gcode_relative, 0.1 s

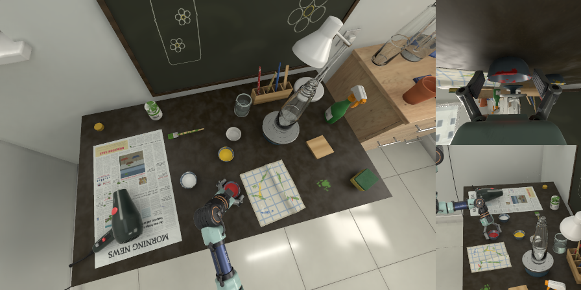R 320 -98 19, 35 -52 -78, 83 56 0, 91. Base. Camera 254 -13 784, 35 -8 -93, -23 -97 0

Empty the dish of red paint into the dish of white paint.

G91 G1 X0.0 Y0.0 Z0.0 A0.0 B0.0 C0.0 S55.8
